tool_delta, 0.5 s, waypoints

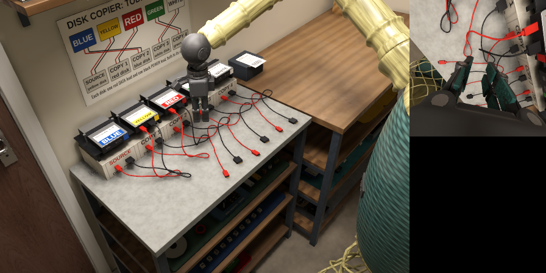R -64 700 929, -2 100 0, -2 0 100, 30. Camera 861, -5 65 76, 100 7 0

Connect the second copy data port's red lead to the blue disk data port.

R464438537501500387500
